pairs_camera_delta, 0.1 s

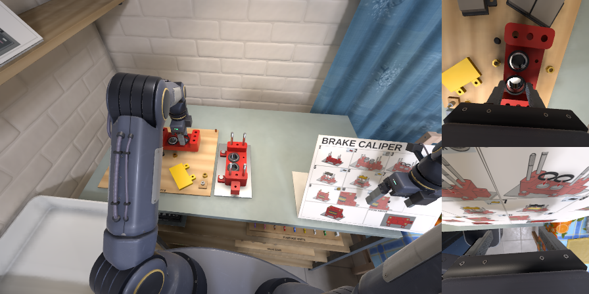R 493 158 568, 1 64 77, 100 6 -6, 100. L -158 -40 823, 0 64 77, 6 -77 64, 45. Base. Head 12 50. Camera 1501, 0 -64 -77

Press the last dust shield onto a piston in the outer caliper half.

R: position x=+0 y=+0 z=+0 | L: position x=+0 y=+0 z=+0 rotation rx=-0.1 ry=+0.1 rz=-0.1 grip=-10
